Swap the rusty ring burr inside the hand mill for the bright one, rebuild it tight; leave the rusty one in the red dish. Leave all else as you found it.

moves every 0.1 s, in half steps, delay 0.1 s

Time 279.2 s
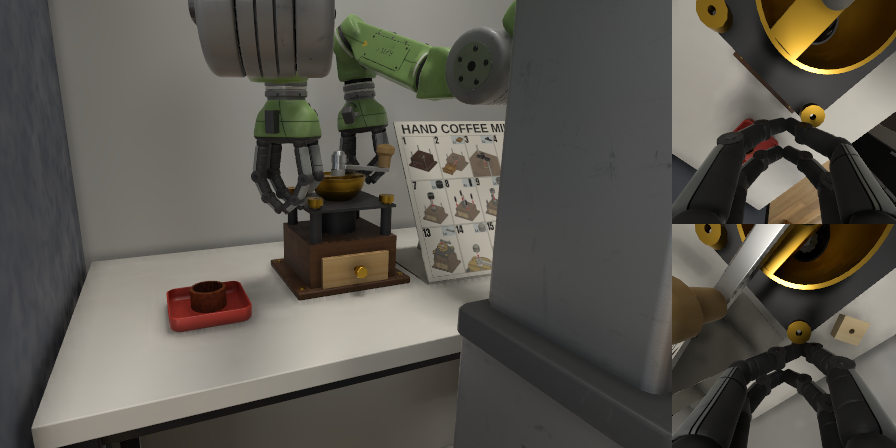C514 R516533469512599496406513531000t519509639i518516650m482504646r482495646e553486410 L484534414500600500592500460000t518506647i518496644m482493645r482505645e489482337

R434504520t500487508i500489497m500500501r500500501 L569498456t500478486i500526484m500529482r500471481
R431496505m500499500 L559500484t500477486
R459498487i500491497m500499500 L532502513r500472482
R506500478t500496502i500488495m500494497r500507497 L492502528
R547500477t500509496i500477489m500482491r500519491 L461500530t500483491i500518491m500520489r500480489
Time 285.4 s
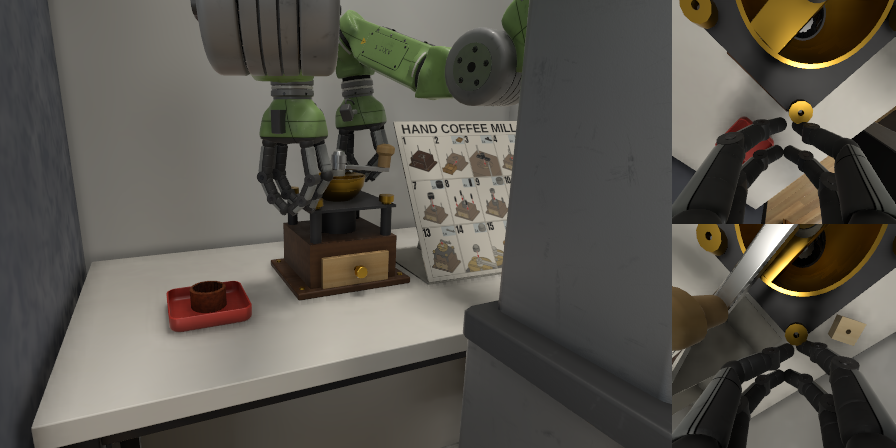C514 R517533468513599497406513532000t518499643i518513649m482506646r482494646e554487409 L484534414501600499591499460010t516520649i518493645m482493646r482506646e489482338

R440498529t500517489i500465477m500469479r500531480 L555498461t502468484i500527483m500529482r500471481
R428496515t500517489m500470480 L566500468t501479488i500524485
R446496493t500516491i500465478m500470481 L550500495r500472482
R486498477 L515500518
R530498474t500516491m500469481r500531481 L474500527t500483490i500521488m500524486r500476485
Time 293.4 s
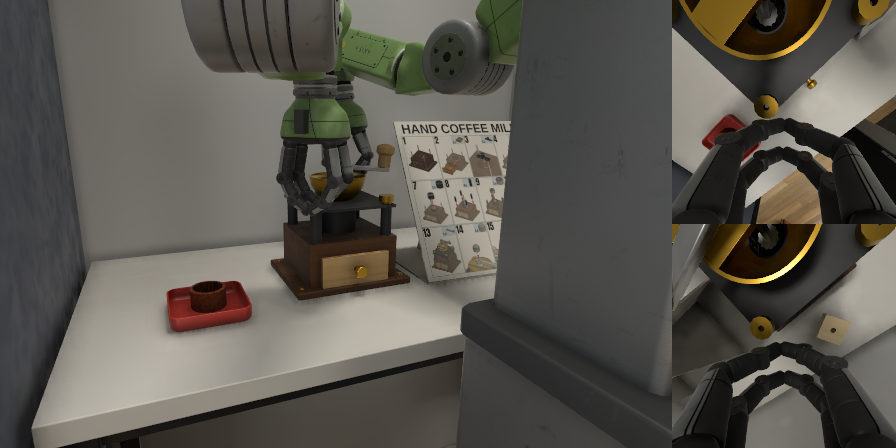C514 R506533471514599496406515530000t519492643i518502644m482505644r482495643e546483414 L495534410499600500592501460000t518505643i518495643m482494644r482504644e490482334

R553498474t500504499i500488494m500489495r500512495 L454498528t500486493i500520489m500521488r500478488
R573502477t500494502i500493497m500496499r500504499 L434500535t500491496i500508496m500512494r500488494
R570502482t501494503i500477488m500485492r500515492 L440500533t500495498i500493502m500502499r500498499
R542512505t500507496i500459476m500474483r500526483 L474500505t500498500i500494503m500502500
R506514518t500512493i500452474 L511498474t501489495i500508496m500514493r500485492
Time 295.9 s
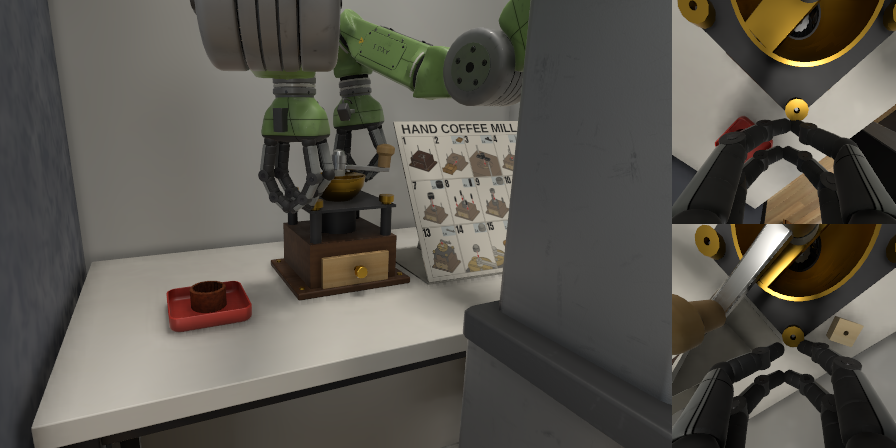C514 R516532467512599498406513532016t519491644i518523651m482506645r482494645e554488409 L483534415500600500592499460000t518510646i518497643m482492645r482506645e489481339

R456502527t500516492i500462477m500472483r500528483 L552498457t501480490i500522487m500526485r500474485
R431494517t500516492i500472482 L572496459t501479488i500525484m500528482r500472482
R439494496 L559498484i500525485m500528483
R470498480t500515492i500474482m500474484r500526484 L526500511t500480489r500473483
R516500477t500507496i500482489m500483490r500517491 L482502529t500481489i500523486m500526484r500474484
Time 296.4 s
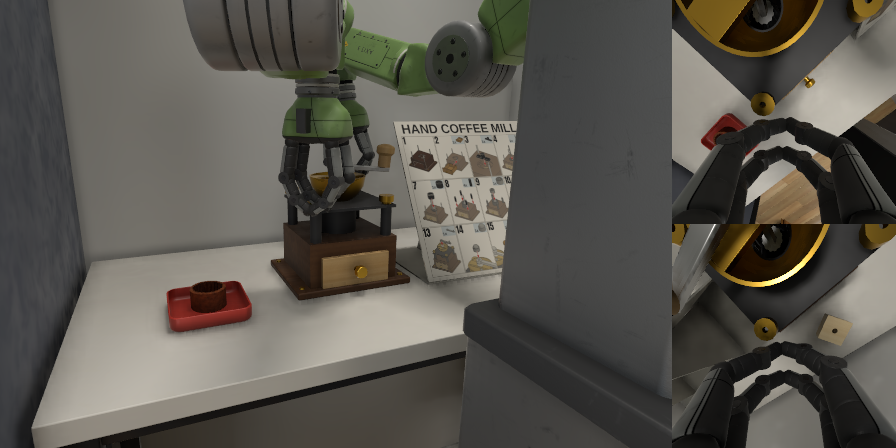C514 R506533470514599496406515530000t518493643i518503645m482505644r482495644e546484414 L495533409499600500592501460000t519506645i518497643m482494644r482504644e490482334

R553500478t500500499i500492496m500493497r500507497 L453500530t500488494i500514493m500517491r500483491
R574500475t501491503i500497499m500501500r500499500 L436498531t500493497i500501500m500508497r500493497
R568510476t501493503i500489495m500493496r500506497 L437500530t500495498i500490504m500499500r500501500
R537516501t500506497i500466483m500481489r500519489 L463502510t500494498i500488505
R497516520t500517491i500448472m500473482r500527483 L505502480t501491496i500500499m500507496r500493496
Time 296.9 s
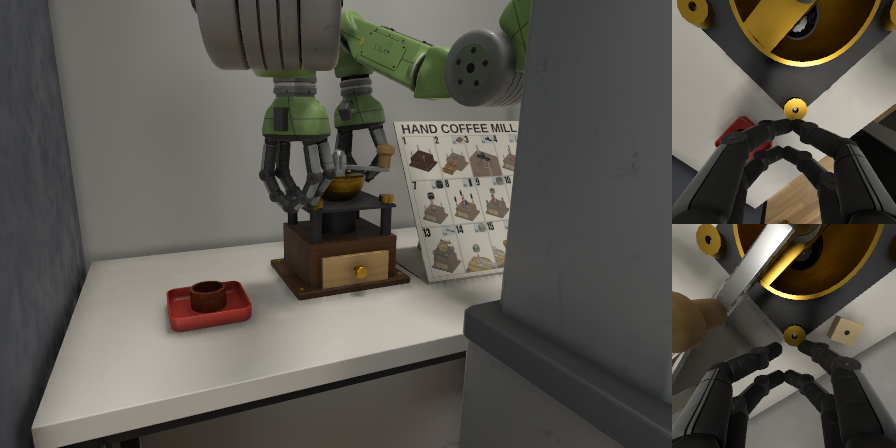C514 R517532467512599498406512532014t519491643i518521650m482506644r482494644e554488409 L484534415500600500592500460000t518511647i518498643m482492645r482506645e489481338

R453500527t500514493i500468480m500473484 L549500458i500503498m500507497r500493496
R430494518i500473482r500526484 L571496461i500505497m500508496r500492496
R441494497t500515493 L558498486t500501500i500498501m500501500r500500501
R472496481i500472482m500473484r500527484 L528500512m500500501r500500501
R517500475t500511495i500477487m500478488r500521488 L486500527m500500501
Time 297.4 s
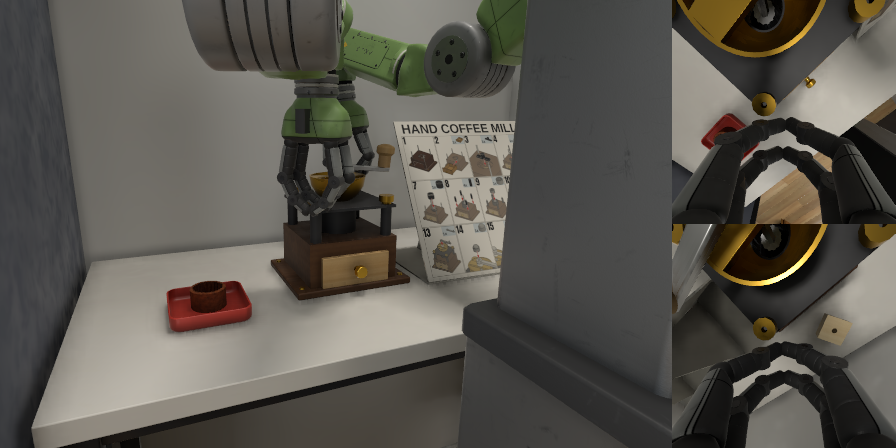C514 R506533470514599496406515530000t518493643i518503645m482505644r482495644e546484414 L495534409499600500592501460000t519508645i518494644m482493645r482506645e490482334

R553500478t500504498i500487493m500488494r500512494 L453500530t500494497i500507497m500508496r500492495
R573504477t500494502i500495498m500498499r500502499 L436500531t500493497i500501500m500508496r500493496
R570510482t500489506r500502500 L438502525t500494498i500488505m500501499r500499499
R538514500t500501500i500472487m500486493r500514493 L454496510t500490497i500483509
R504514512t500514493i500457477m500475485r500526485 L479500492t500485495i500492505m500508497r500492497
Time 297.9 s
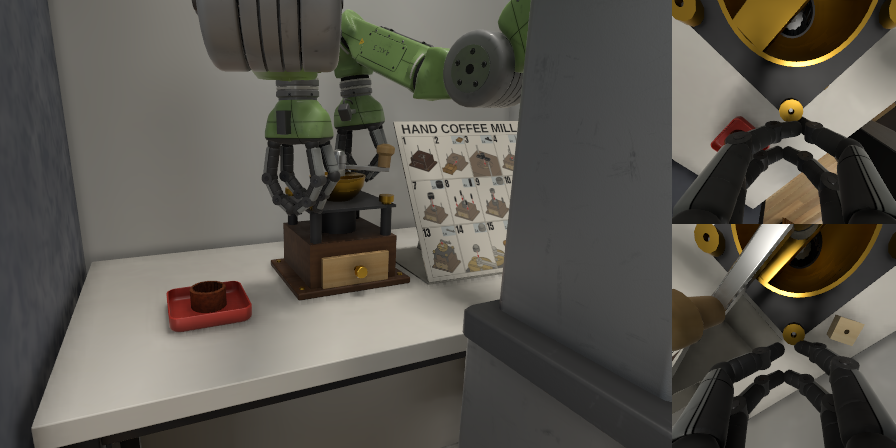C514 R518532467512599497406513532005t518491644i518512648m482506645r482493645e554488409 L485534414501600499591499459001t517518648i518502640m482492645r482506645e489481338

R491500518t500517491i500471481m500472483r500528483 L491500488t501488496i500501500m500507498r500493498
R496498507 Lt500493498i500506498m500509497r500492497
Lt500493497i500508497m500510496r500490496
Rt500516492i500475484m500474484r500525485 Lt500492497i500509496m500511495r500489495
Rt500509496i500484491m500483491r500517491 Lt500491496i500511495m500513494r500487494
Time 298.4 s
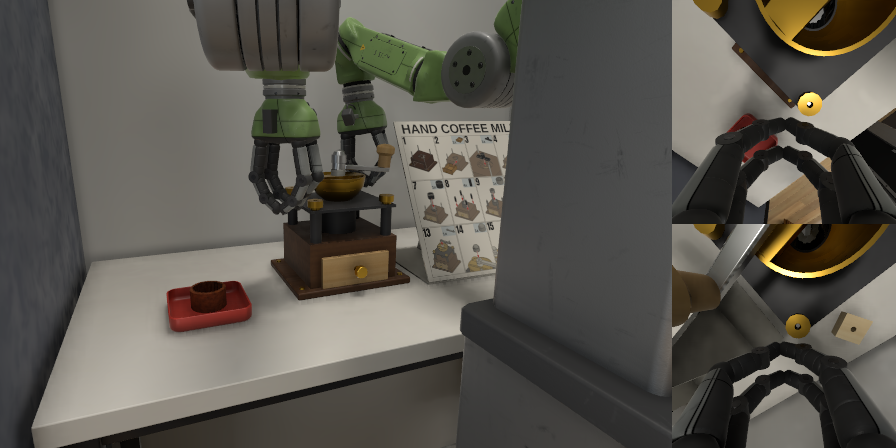C514 R516533469514599496406514530000t518491644i518501644m482505644r482495644e553487411 L483534413500600500592500460000t518507645i518495644m482493645r482505645e489481336

Rt500502499i500493497m500493497r500507497 Lt500495498i500505498m500507497r500493497
R502500501t500496501i500501500m500501500r500499500 L503502499t500499500i500500501m500502500r500498500
Ri500501500
Lt500499499m500502499r500498499
Rt500505498i500492496m500492496r500508496 L501498498
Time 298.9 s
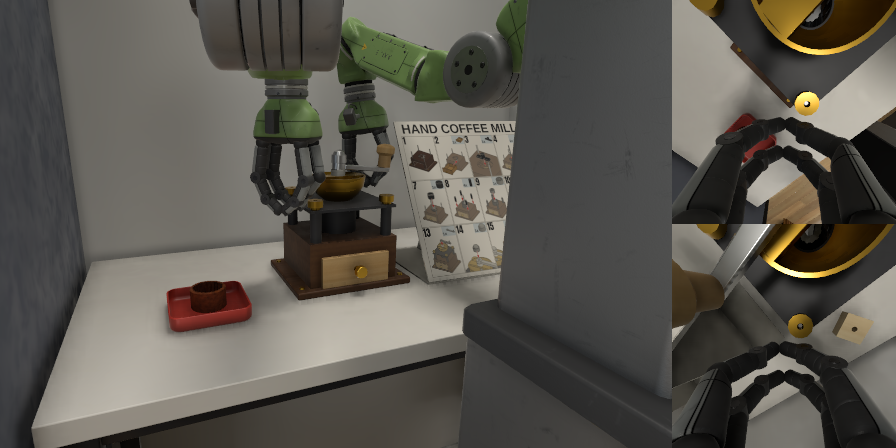C514 R517533470514599496406514530000t518488645i518503645m482507645r482493645e553487411 L483534413500600500592500460000t518507646i518494645m482492646r482506646e490481336

Rt500514494i500481489m500480489r500519489
Rt500519490i500474483m500473483r500526483 Lt500498499
Rt500513494i500482489m500481489r500519489 Li500502499m500503499
R501500498t500505497i500491495m500491495r500509495 Lr500497499
R498500499t500498500i500501500m500501500r500499500 Lt500497499
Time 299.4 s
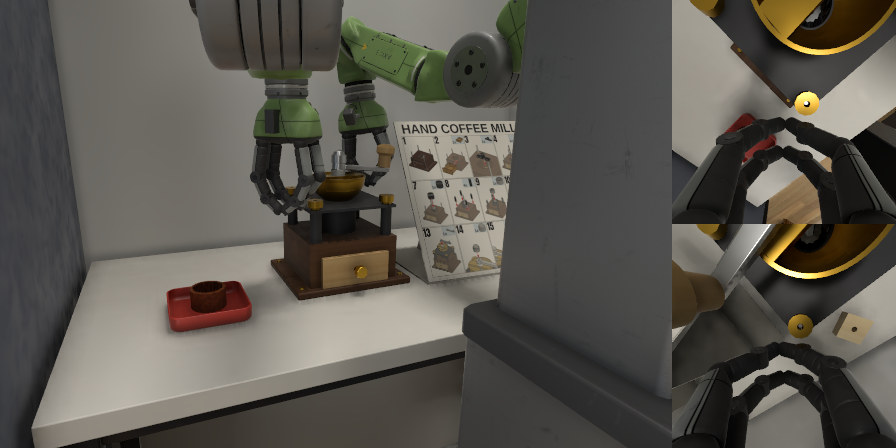C514 R517533469513599496406514530000t518490644i518500644m482505644r482495643e553487411 L483534412500600500592500460000t518508646i518494645m482492646r482506645e490481336

R471498508t500497501i500503501m500502501r500497501
R437498518
R435498507t500501499i500499499m500498499r500502499
R456498487t500510495i500486492m500485492r500515492
R502498473t500518491i500475484m500475484r500526485
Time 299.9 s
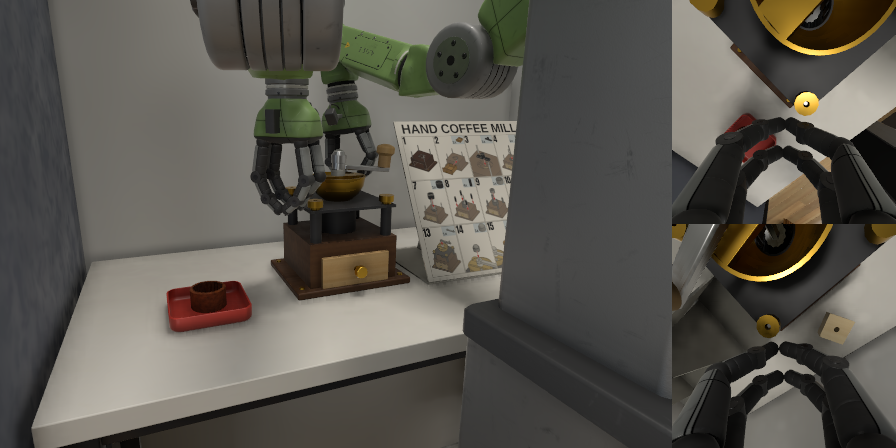C514 R506534471514599496406515530000t518488644i518502644m482506644r482493644e546484415 L483534413500600500592500460000t518507646i518494645m482492646r482506646e490481336

R543498472i500477485r500524486
R566500472t500507497i500487493m500486493r500514493
R574504468t501497501i500494498m500496499r500504499
R548508483t501491503i500501501m500503501r500497502 Lm500504499
R512502512i500503502e498490515
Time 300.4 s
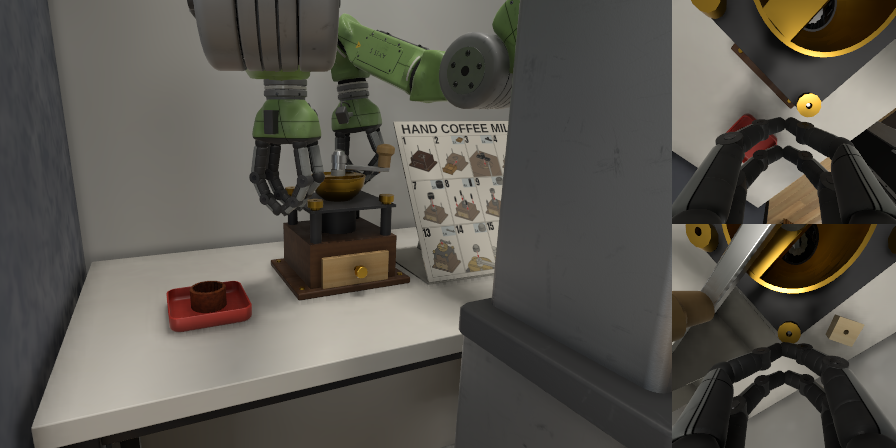C514 R517533466513599496406513531000t518490643i518501644m482506644r482494644e554489408 L483534413500600500592500460000t518507646i518494645m482492646r482506646e490481336

R463498534i500503501e467470538
R430500534t500506498i500492496m500491496r500509496
R431502514t500515493i500480488m500479489r500521488 Lr500496499
R455498489t500519491i500474483m500474484r500526484
R503498472t500513494i500482489m500481489r500519489
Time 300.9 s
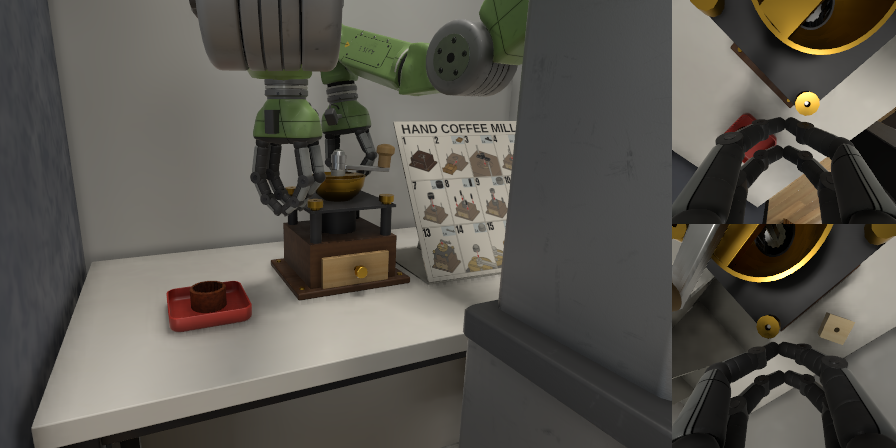C514 R506534472514599495406515530000t519489643i518500643m482505643r482495643e546483415 L483534413500600500592500460000t518507646i518494645m482493646r482506646e490481336

R545496469t500505498i500492496m500491496r500509496 Li500503499
R569498472t500497501i500502501m500501501r500499500
R572500467t501497500i500492496m500495497r500505497
R547504484t501509495i500479487m500482489r500518489
R510502511t500516492i500470481m500474484r500526484e497488517
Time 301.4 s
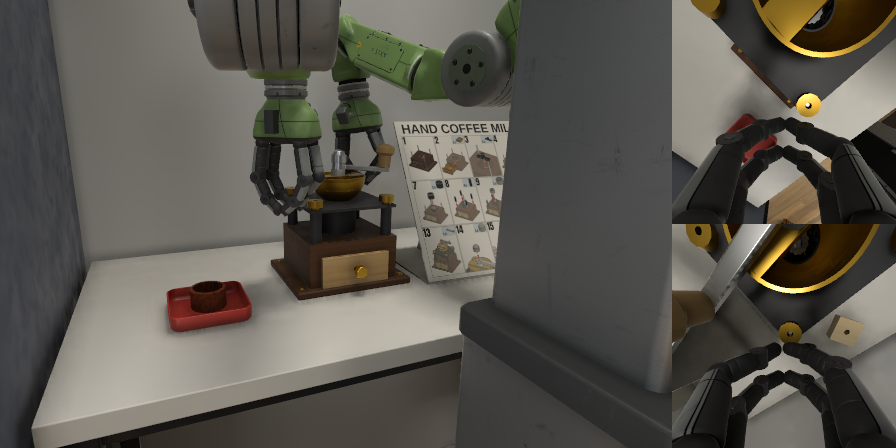C514 R517533467513599496406513531000t518490643i518503644m482506643r482494644e555488408 L483534413500600500592500460000t518507646i518494645m482493646r482506646e490481336

R463498534t500516492i500475484r500526485e467470538
R430500534
R431502514t500517492m500475485r500526485
R455498489i500475484m500474485r500526485
R503498472t500515493i500477486m500476487r500524486 Lt500497499
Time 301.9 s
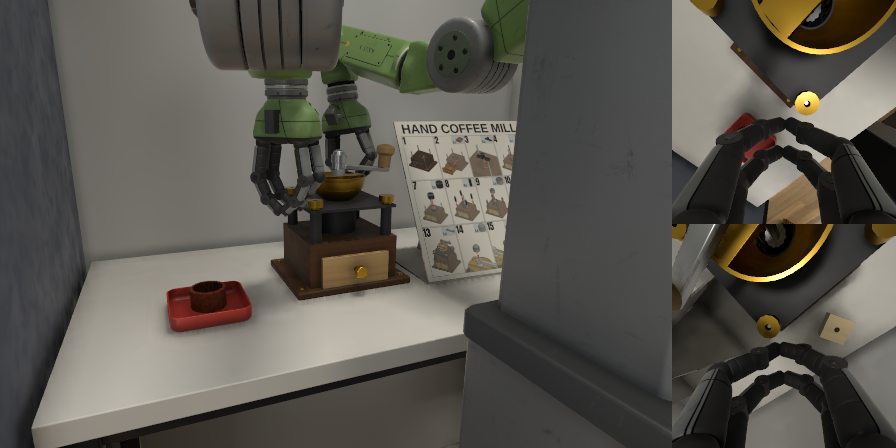C514 R506534472514599495406515530000t518491643i518501643m482505643r482495643e546482415 L483534413500600500592500460000t518507646i518494645m482493646r482506646e490481336

R544494471t500508496i500485492m500485492r500515492
R569498472t500501500i500495498m500495498r500506498
R575502469t501491503i500498500m500501501r500499501
R557510483t501494503i500486494m500492496r500508496
R528510503t500508496i500465482m500480489r500520489
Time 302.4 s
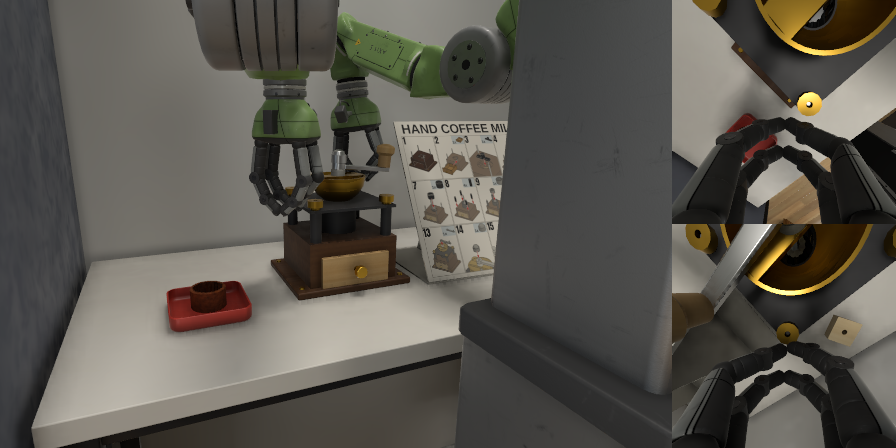C514 R517532468513599497406513531008t518491643i518514649m482506645r482493645e555487408 L483534413500600500592500460000t518507646i518494645m482493646r482506646e490481336

R505500515t500517491i500468479m500473483r500528483
R498498511i500474483m500473484 Lr500497498
Rt500517492
R499500502i500474483
Rt500515492i500476484m500475485r500525485
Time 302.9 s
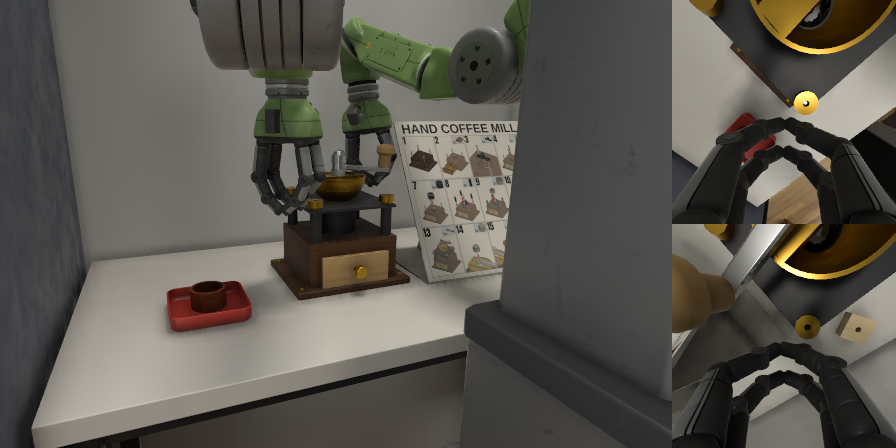C514 R518533469514599496406514530000t518491643i518501644m482505644r482495644e554486410 L483534412500600500592500460000t518507646i518494645m482493646r482506646e490481336

Rt500508496i500484491m500485492r500516492
Rt500501499i500494497m500494497r500506497
Rt500496501i500501500m500501500r500499500
Rm500501500
Ri500501500
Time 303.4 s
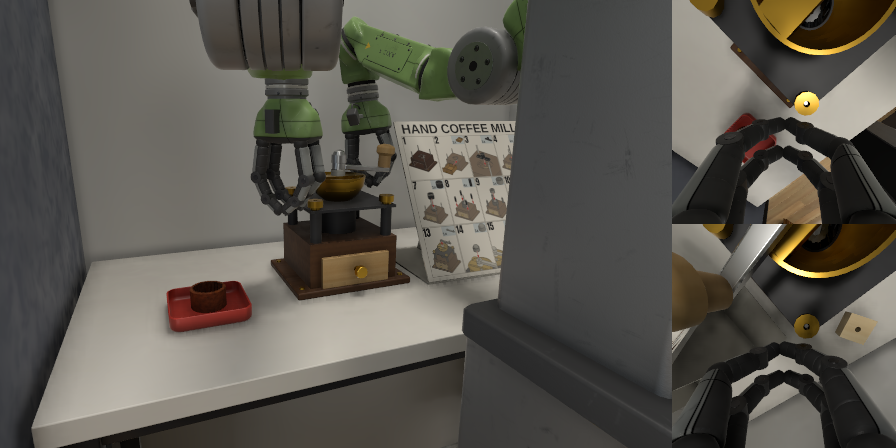C514 R518533469513599496406514530000t518488644i518502645m482506645r482493645e554486410 L483534412500600500592500460000t518507646i518494645m482493646r482506646e490481336

Rt500505498i500492496m500491496r500509496 L500500500
R498500499t500514493i500480488m500480488r500520488 L500500500
Rt500519490i500474483m500474483r500526483
Rt500513494i500482489m500481489r500519489 L499498497
Rt500505498i500492496m500491496r500509496
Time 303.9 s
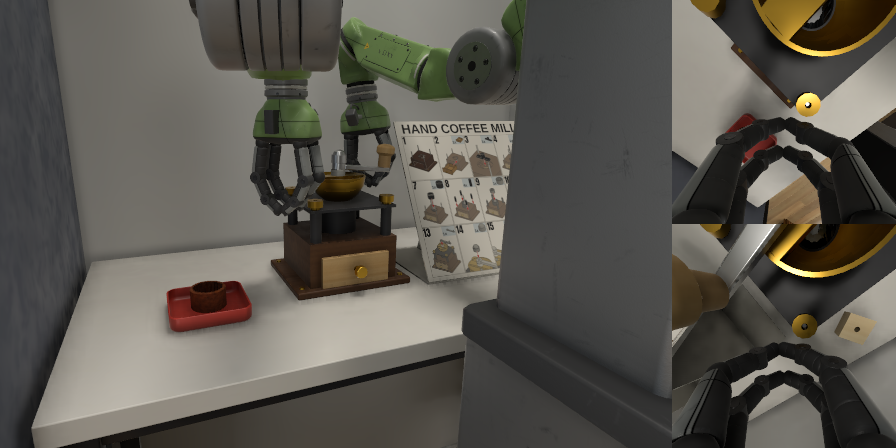C514 R518534469514599496406514530000t518490643i518500643m482505643r482495643e554486410 L483534413500600500592500460000t518507646i518494645m482493646r482506646e490481336

Rt500498501i500502501m500501501r500499501
Rt500497501i500503501m500503501r500497501
Ri500503501
Rt501501499i500498499m500497498r500503498
Rt501511495i500485492m500484492r500516492
Rt500519490i500474483m500475484r500526484
Rt500517491i500477484m500477485r500524485
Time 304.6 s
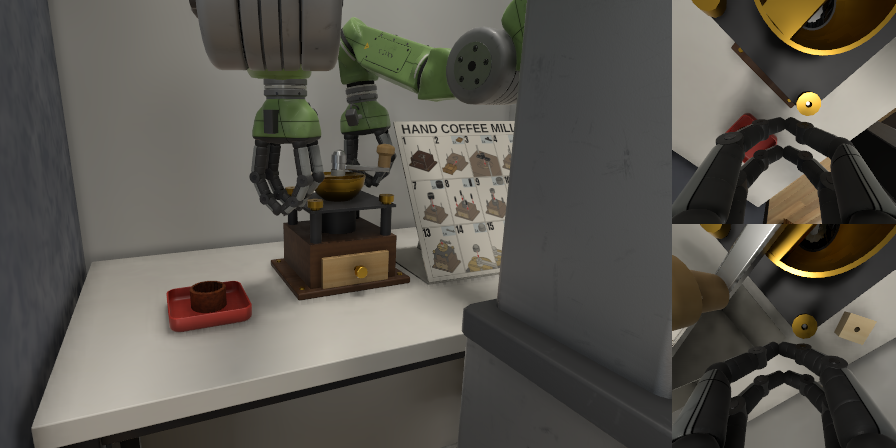C514 R518534469514599496406514530000t519489644i518500643m482505643r482494643e554486410 L483534413500600500592500460000t518507646i518494645m482493646r482506646e490481336

Rt500509496i500486492m500486492r500514492
Rt500502499i500496498m500496498r500504498 Lr500496499
Rt500496502i500504502m500504502r500496502
Rt500497501
hold
Rt500508497i500490495m500489495r500511495
Rt500517492i500478486m500477487r500523487
Rt500518491i500475483m500474484r500526484
Rt500512494i500482489m500482490r500518490
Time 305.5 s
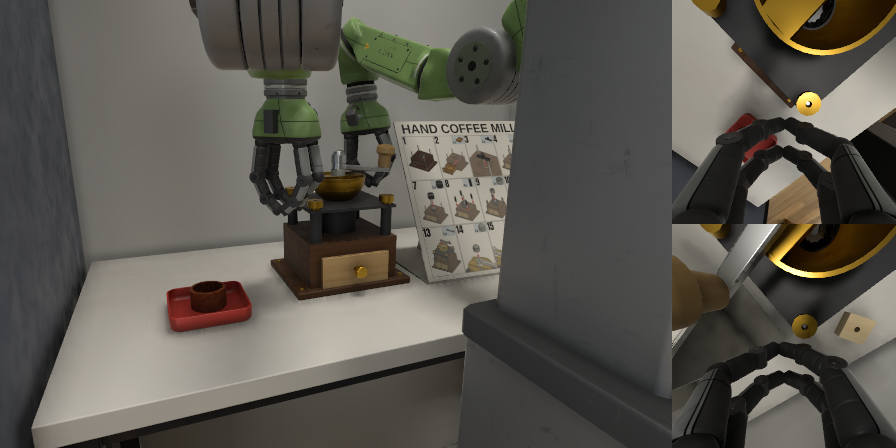C514 R518534469514599496406514530000t519490644i518500643m482505643r482494643e554486410 L483534413500600500592500460000t518507646i518494645m482493646r482506646e490481336

Rt500504498i500492496m500492496r500509496
Rt500497501i500502501m500502501r500499501
Rt500496501i500504502m500503501r500497501
hold
Rt500504499i500495498m500495498r500505498
Rt500514494i500482489m500483490r500518490
Rt500520490i500474482m500474483r500526483
Rt500516492i500479486m500479487r500521487
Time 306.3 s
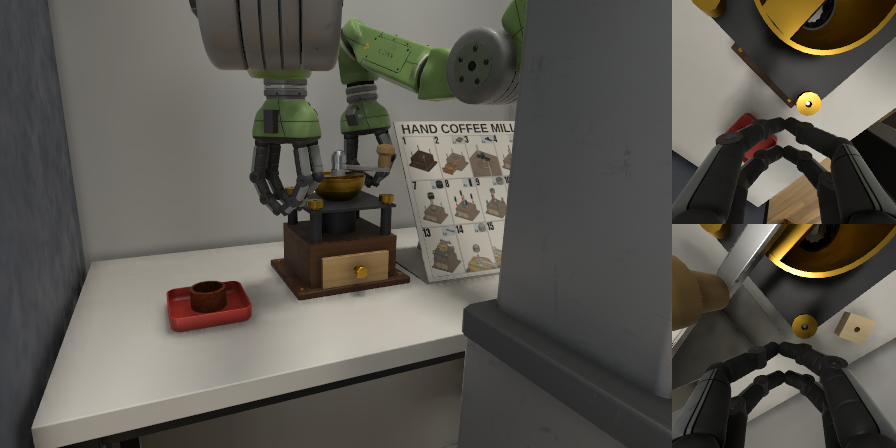C514 R518534469514599496406514530000t519490644i518500643m482505642r482495643e554486410 L483534413500600500592500460000t518507646i518494645m482493646r482506646e490481336

Rt500508496i500488493m500489494r500511494
Rt500501500i500498500m500498500r500502500
Rt500496501i500503502m500504502r500496502
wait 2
R491498504t500502499i500498499m500498499r500502499 L512498491i500502499m500503498r500497498
R480498509t500500501i500502500m500501500r500499500 L523498486t500501500i500498500m500499499r500501499
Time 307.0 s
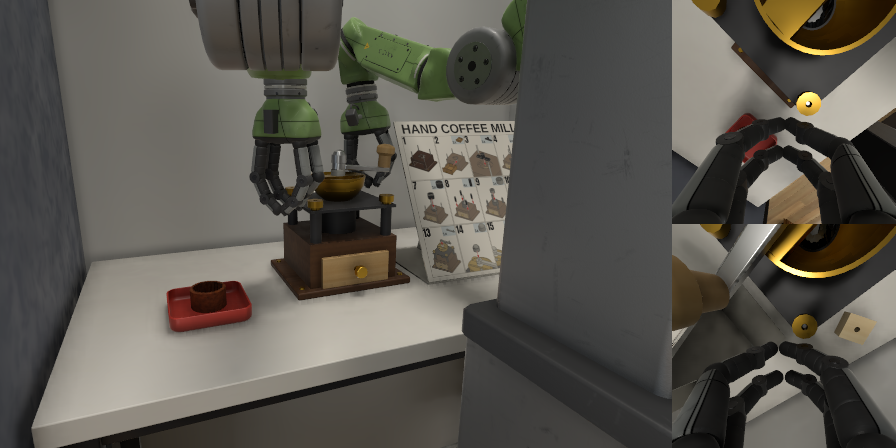C514 R517534470514599496406514530000t519486644i518503645m482508644r482491644e553486410 L484534412500600500592500460000t518507646i518494645m482493646r482506646e490481336

R475498506501500505500t500493502i500514502m500510502r500490502 L527498486t500510500i500489501m500490500r500511500
R478498501504500512500t500488502i500522503m500518503r500483503 L524498491t500516501i500483502m500484501r500518501
R485498491507500516500i500519502r500485502 L521498504t500514500i500485501m500485501r500517501
R492498479505500515500 L517498515r500510501
R496498472503500514500m500503500 L514498523t500503500i500496500
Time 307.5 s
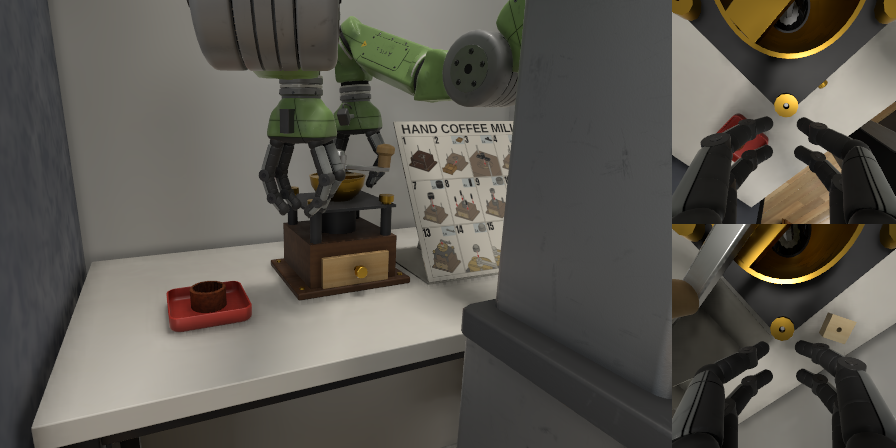C514 R512534469505600499405505531032t519475646i518523647m482524647r482476647e554488409 L489533412500600500592500460030t518523646i518478646m482477646r482523646e490481336

R495498474503494511500r500499500 L513500522500494500500m500499500
R492500483501460505500 L511500513500468500500
R486500492500422500500t500501500r500501500 L512500503501440498500
R483498494500402500500i500499499 L513498498501424498500t500499500
R484498492500406500500m500499500 L514498499500420500500
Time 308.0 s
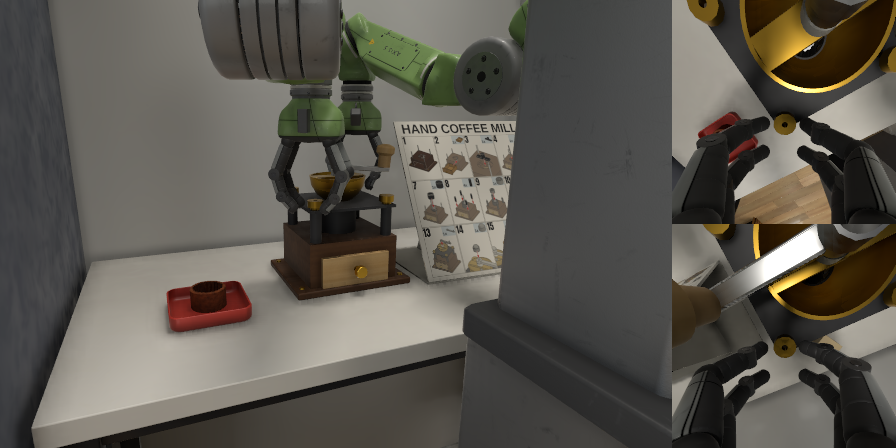C514 R509533465500600500401500486033t519476646i518524647m482525646r482475647e555489406 L492534415500600500600500494032t518524647i518476646m482476646r482524647e490483339

R491500492500438500500r500501500 L515498502500420500500
L512500503500426500500
L508500502500452500500
L504500500
hold
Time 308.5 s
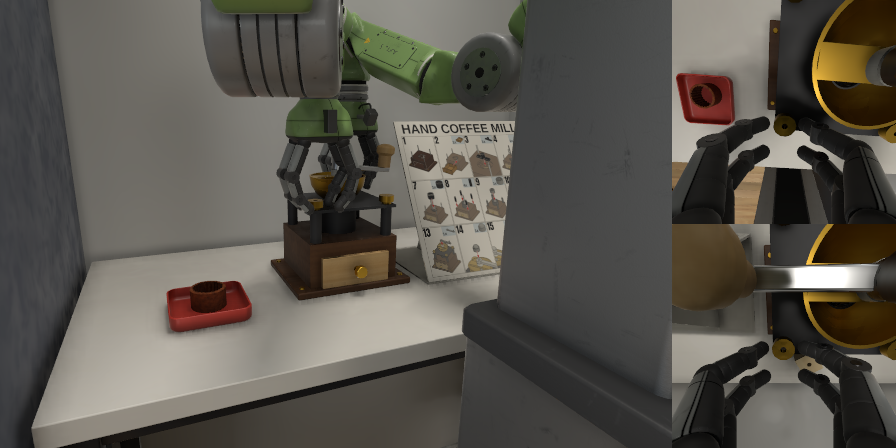C514 R508534465500600500408500460031t519476646i518524646m482524646r482476647e554489406 L494534416500600500590500543031t518523646i518476646m482476646r482524647e490486341

hold
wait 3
R504496498 L502498497
hold
R501498498
hold
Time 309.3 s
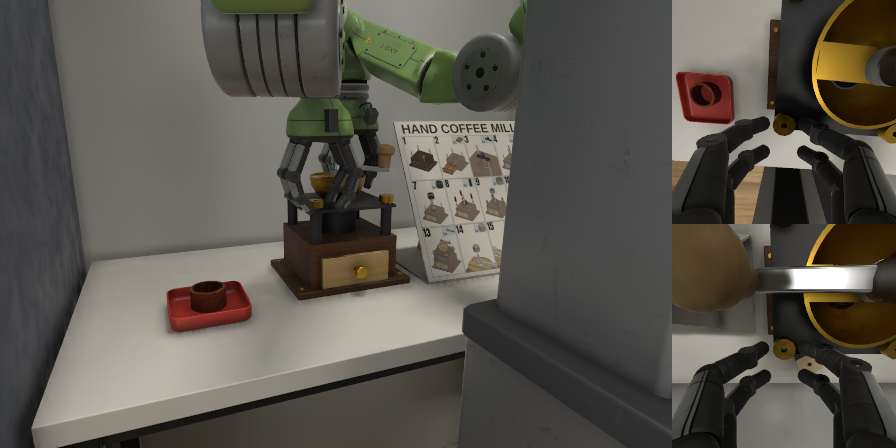C514 R508533465500600500408500460031t519476646i518524646m482524646r482476647e555489405 L495533416500600500590500543031t518523646i518476646m482476646r482524647e490486341

hold
Rt500502500i500498500m500498500r500503500 Lt500498500i500503500m500503500r500497500
Rt500505500i500496500m500495500r500505500 Lt500495500i500505500m500505500r500495500
Rr500505500 Lr500495500
Rt500505500i500496500m500495500r500505500 Lt500495500i500505500m500505500r500494500
Rt500505500i500496500m500495500r500505500 Lt500496500i500505500m500505500r500495500
Rt500501500i500496500 Lt500499500i500502500m500501500r500498500
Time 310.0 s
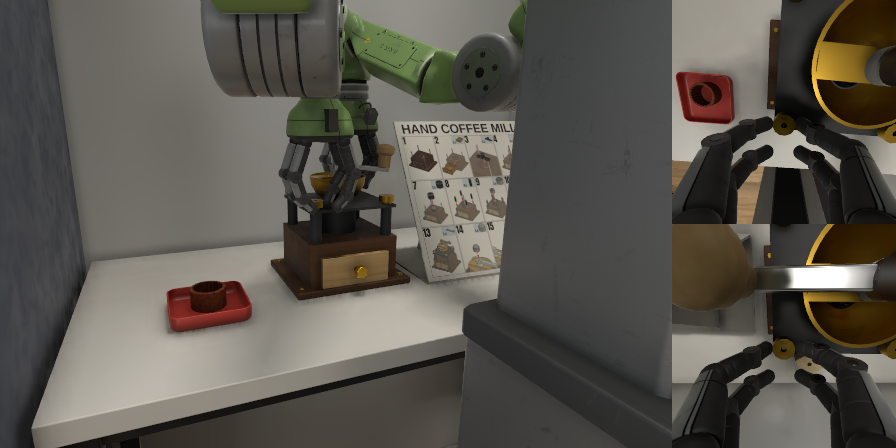C514 R508533465500600500408500460022t519482647i518520646m482518646r482482647e554489406 L495533416500600500590500543022t518518647i518481647m482481647r482518647e490486341

Rt500503499i500496499m500496499r500505499 Lt500493497i500511496m500509497r500490496
Rt500510496i500486495m500487495r500513495 Lt500486494i500521491m500518492r500482491
Rt500517493i500477490m500479490r500521489 Lt500482492i500527487m500523489r500477488
Rt500518492i500475488m500480490r500520489 Li500525488m500515492r500485492
R502498497500504500500t500519492i500474488m500485493r500515492 L501498498500504500500t500481492i500527488m500514493r500487494
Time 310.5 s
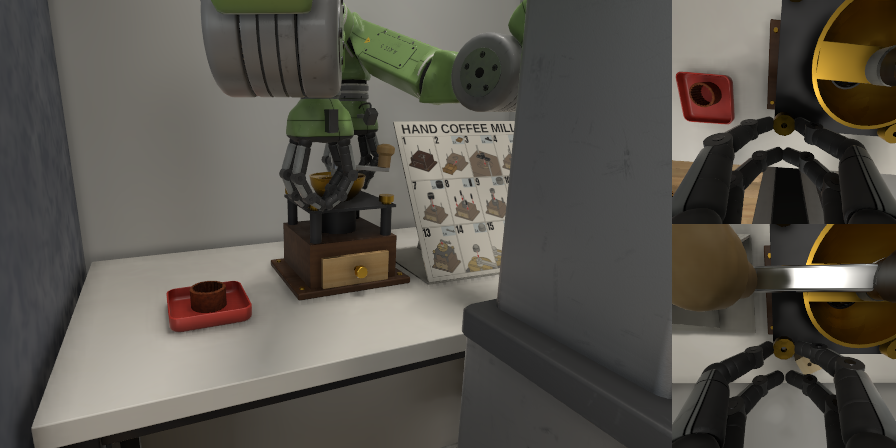C514 R508534465500600500408500460018t519483646i518517646m482506642r482495642e554489406 L495534416500600500590500543018t519517646i518483646m482494642r482505641e490486341

R505498499500524500500 L498498496500524500500r500487494
R507498500500546500500 L493498496500546500500
R510498499500558500500 L490498496502560501500
R510498499500558500500 L491498495502558501500
R507498497500538500500 L497498493500538500500
